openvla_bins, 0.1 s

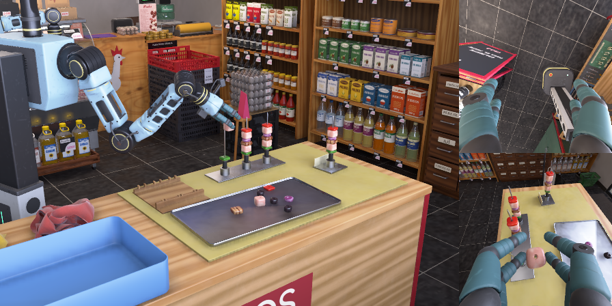R 5 -113 1817, 67 48 57, 49 29 -82, 25, tips 19 -21 131, 19 21 131, -19 22 131, -19 -22 132. L -755 -379 2353, 0 94 34, 84 19 -52, 112, tips 19 66 131, 19 -66 131, -19 -66 131, -19 66 131. Base. Camera 751, 0 -94 -34

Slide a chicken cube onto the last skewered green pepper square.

125 121 136 128 128 128 59 128 128 128 128 128 128 128 127 128 128 129 128 128 128 128 128 128 128 255 128 128 128 128 128 128 128 128 128 128 128 128 128 128 128
